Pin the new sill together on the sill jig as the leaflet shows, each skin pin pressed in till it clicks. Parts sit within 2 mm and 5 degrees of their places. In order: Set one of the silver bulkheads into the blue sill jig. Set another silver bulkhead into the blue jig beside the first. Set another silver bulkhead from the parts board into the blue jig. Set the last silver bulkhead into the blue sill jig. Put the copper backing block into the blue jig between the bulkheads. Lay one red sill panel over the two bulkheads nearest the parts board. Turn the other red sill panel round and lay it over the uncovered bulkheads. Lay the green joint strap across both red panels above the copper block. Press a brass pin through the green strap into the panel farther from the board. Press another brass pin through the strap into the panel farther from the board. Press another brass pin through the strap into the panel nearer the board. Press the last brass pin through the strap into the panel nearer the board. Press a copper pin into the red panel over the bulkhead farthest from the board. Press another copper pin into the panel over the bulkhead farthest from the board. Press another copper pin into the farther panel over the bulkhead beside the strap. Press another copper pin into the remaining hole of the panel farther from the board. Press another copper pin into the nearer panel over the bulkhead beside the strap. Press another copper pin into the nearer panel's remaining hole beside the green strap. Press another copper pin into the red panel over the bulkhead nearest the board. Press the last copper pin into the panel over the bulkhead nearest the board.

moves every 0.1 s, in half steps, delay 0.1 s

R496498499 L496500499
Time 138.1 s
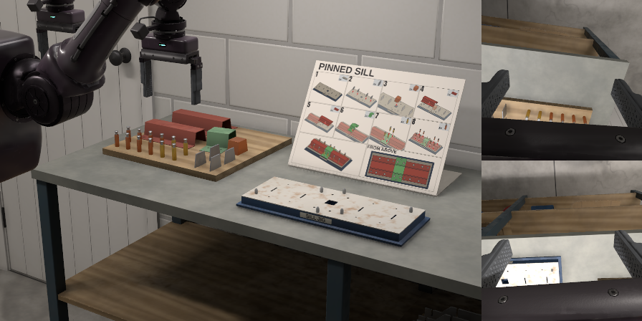C520 R462613645500600500414500551110e460539568 L393610710500600500414500551110e318536695

R496494499 L496494499
R498482499e501482504 L498482499e504484501
R498468499e503466505 L498468499e503468503
R496456499e501456504 L496456499e504458501
R497448497e496454505 L497448497e503456497
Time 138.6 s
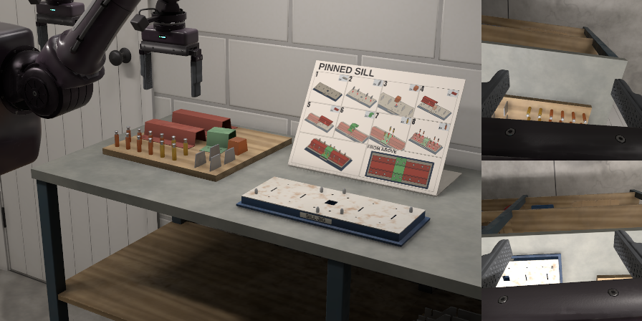C520 R462606645500600500414500551110e459533568 L393603710500600500414500551110e318530695

R497448497e496454505 L496450499e503456497
R496454499e498456506 L496456499e504458499
R498460499e500458506 L498460499e504460501
R498460499e503458505 L498460499e504462501
R498460499e503458505 L496460499e503462503
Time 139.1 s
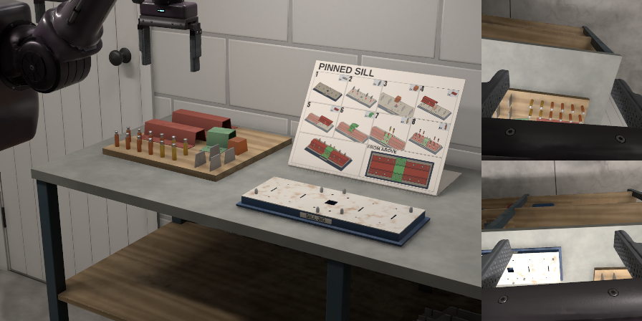C520 R462594645500600500414500551110e459521568 L393590710500600500414500551110e319518694

R496460499e503458505 L496460499e501460503
R496466499e504460506 L496468499e503462505
R496478499e506472506 L496480499e503474505
hold
hold
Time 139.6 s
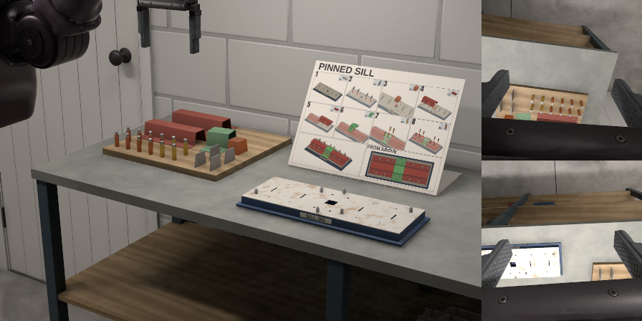C520 R462587645500600500414500551110e460513568 L393584710500600500414500551110e318510695

hold
hold
hold
B501500498
B503500493
B506500485
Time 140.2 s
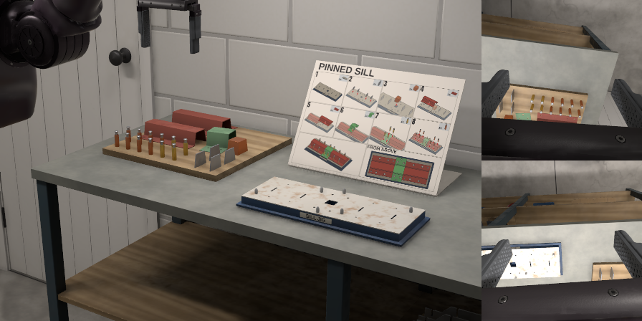C520 R462587644500600500414500552110e460513568 L394584710500600500414500552110e319510696

L500500500 B509500477
B513500469
B517500461
B519500454
B521500447
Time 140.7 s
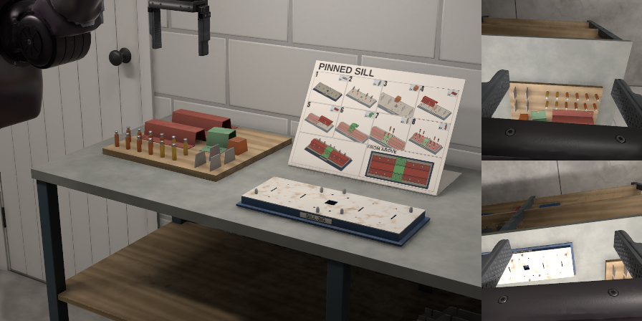C520 R470587638500600500421500561110e458513561 L409584711500600500421500561110e336510707

B524500441
B527499436
B528499431
B530499427
B531499424
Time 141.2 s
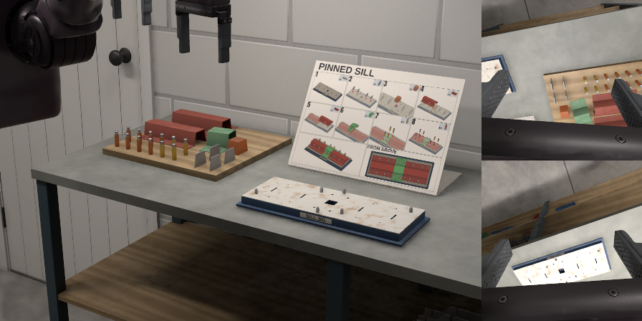C520 R483587622500600500438500579110e453513550 L442584707500600500438500579110e371510721

B532498422
B533498420
B533499419
B533499419
B532499421
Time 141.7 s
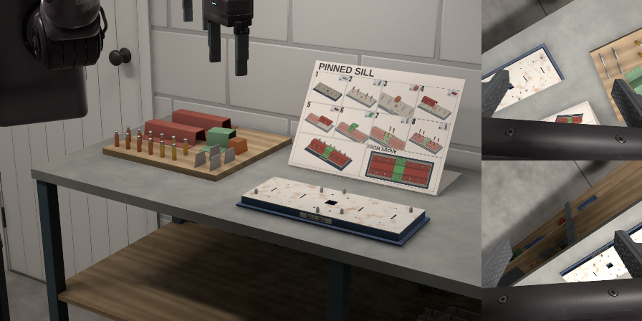C520 R493587597500600500465500594110e442513538 L481584691500600500465500594110e417510726

B531499423
B530499426
B529499429
B527499434
B525499439
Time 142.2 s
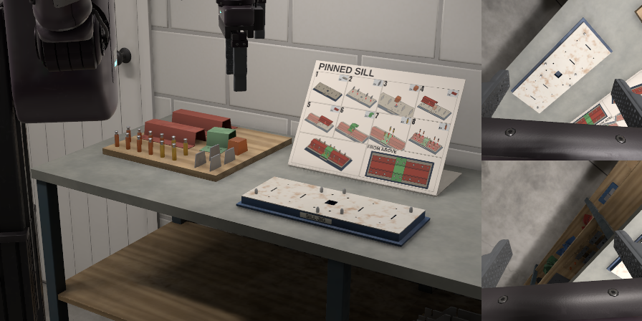C520 R496587573500600500493500600110e430513530 L510584666500600500493500600110e459510718

B523500444
B520500450
B517500458
B514500466
B511500473
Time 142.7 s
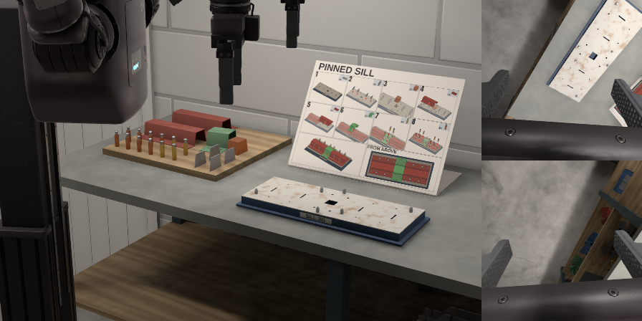C520 R493587556500600500513500599110e421513527 L526584645500600500513500599110e484510707

B508500481
B505500489
hold
hold
hold
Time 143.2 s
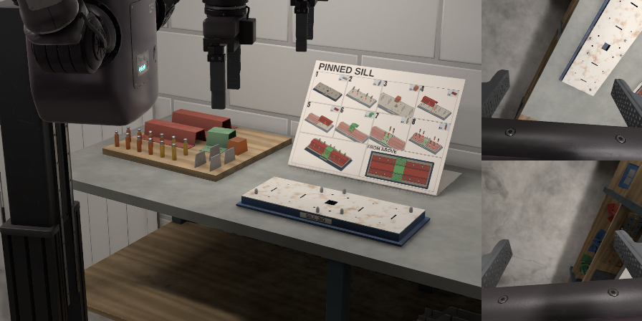C520 R492587552500600500518500598110e419513527 L529584639500600500518500598110e489510704

hold
hold
hold
L499522502500502500500e504504499
L497548503500506500500e513512504
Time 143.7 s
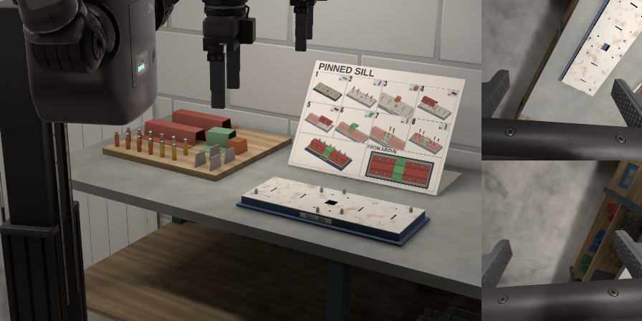C520 R492587552500600500517500598110e420513527 L529584639500600500518500598110e489511704

L496572507500512500500e526522511
L496588507498516499460e534532511
L494600511498522499460e535536509
L493604515500528500460e537540508
L492602518500532500500e545552511
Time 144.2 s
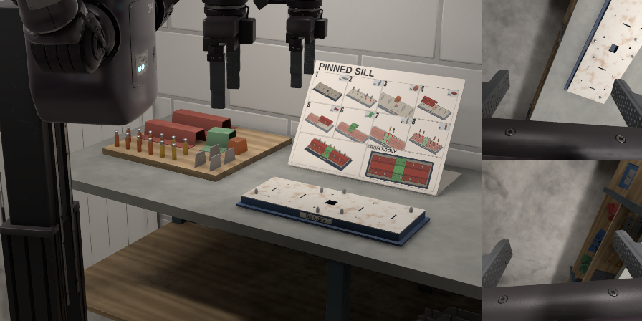C520 R492587552500600500517500598110e420513527 L528608641500600500533500594110e497519707

L489602522501534498500e544558514
L484600529499538497460e539562521
L481598538498542499460e530558525
L477592549500544500460e518548529
L472584558500546500461e512554542
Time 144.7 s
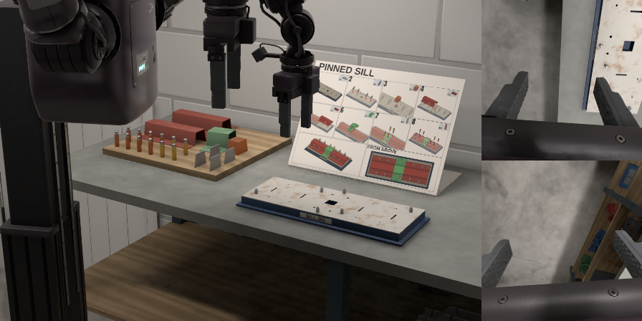C520 R492587552500600500517500598110e419513527 L525636648500600500565500576057e506535713

L467568569500548500500e500560563
L462554582500548500500e485568584
L459540592501548498500e464564596
L457528598501550498500e444560600
L456522597500550500500e425554600
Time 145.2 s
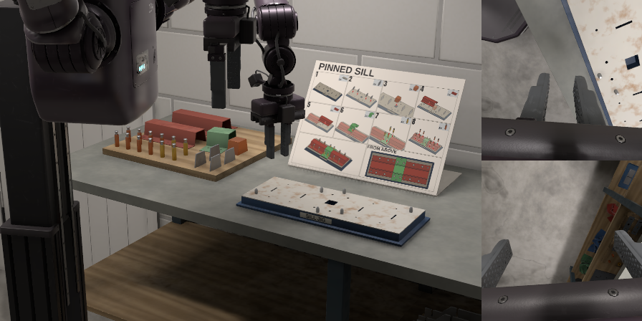C520 R492587552500600500517500598110e419513527 L515652669500600500592500539026e498552737

L454520596500550500500e408556594
L454520594500550500500e394560585
L454522594502548501500e381566575
L456522595502546501500e365566559
L454520594500544500500e358554542
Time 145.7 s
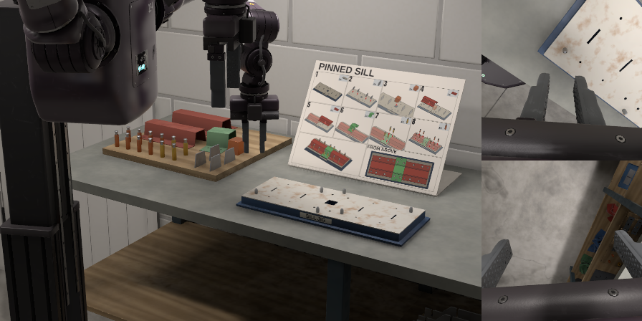C520 R492587552500600500517500598110e420513527 L502659696500600499600500493026e465570759

L454520594501542498500e360524523
L453522598503540499500e371496508
L453522598502536501500e382480499
L456522595500532500500e394478489
L457524591503526499500
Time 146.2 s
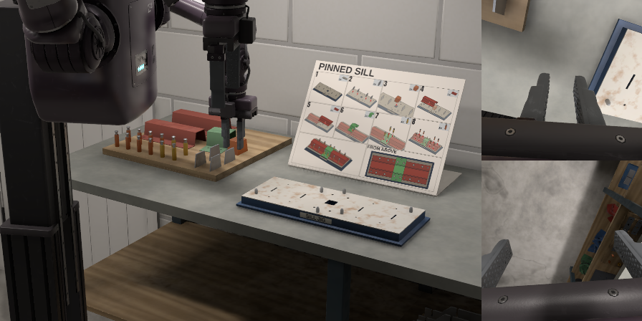C520 R492587552500600500517500598110e420513527 L490665722500600499591500458026e430570760

L460526584503522499500
L467526569500516500500
L475526551500510500500
L484522530
L491518516500502500500
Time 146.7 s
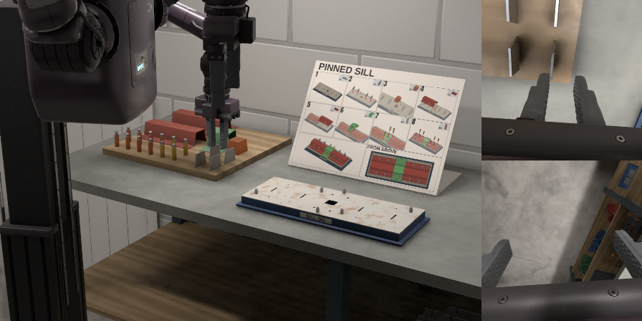C520 R492587552500600500517500598110e420513527 L481672742500600500583500444026e418567757

L494510504
hold
hold
L498498499
L498502499
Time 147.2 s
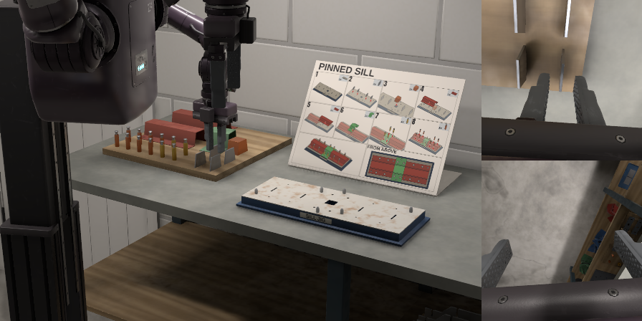C520 R492587552500600500517500598110e420513527 L480674743500600500583500444026e418566757

L499512497e502508501
L499524497
L499534497
L497536497
L496528499
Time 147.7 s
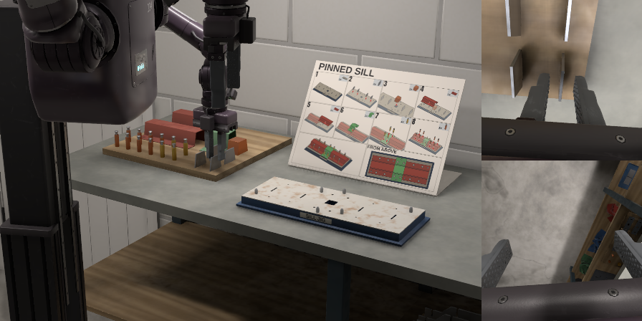C520 R492587552500600500517500598110e420513527 L480682742500600499583500444026e422568758

L498516499
hold
hold
L498498499501500498475
hold
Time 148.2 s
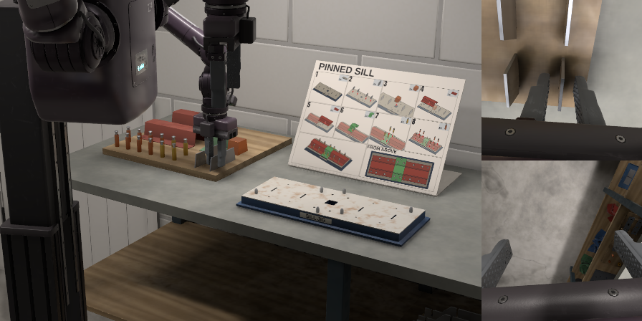C520 R492587552500600500517500598110e420513527 L480684742500600500583500444026e423568759

hold
hold
hold
hold
hold
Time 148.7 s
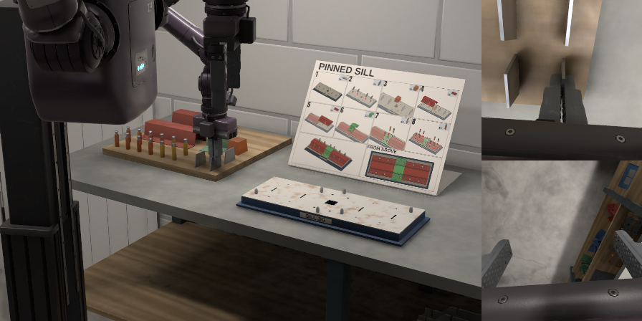C520 R492587552500600500517500598110e420513527 L480684742500600500583500444002e423568759

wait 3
L497498497
hold
L497498497
hold
hold
L497484497
L497468497e480500496
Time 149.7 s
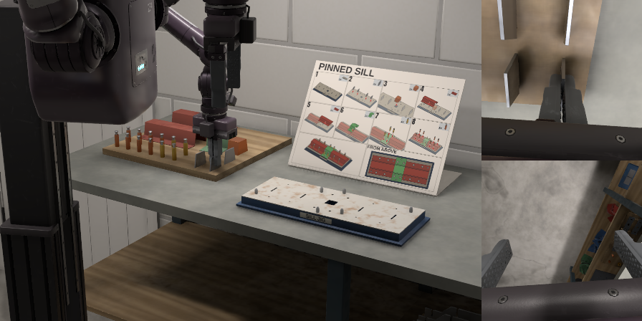C520 R492587552500600500517500598110e420513527 L480683742500600500583500444002e422568758

L503458490e483500494
L516454482e499502502
L539462464e539506515
L562476445e575512520
L576486434e603516521
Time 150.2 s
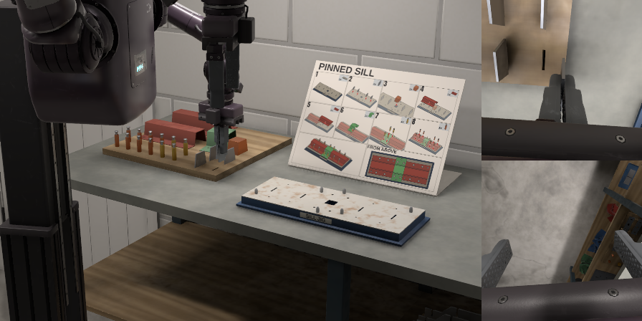C520 R492587552500600500518500598110e420513527 L488673735500600500583500444002e428569760

L582490430e616514513
L578496429
L578496429500498500500
L577496426
L579496427
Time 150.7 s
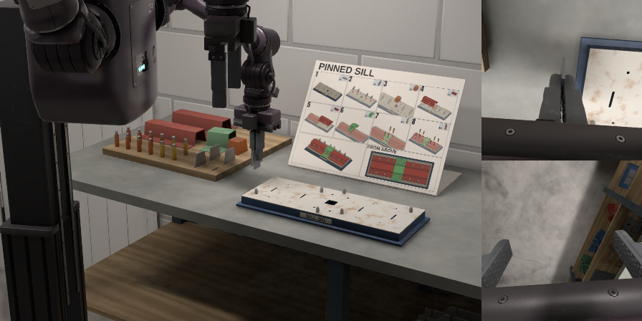C520 R492587552500600500517500598110e420513527 L512672716500600500583500444002e462572760

L578496429
L578496429e609496451
L578496429e603492443
L580496429
L578498429
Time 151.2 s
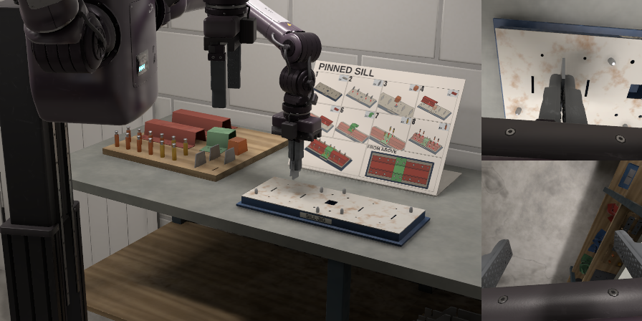C520 R492587552500600500518500598110e420513527 L534671696500600500583500444002e491571747

L578496429501498498500
L578496429
L578496429
L578496429e559502410
L578498429e553500402
